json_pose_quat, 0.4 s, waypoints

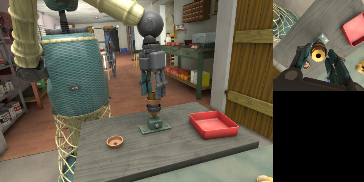R 582 306 159, 0 0 -100, 89 46 0, 54. Camera 1110 90 362, -91 26 -33, 30 95 -8
{"arm": {"position": [0.582, 0.306, 0.159], "rotation": [0.000, -0.522, -0.853, 0.001], "gripper": 0.054}}

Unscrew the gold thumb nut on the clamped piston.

{"arm": {"rotation": [0.000, -0.534, -0.846, 0.001]}}
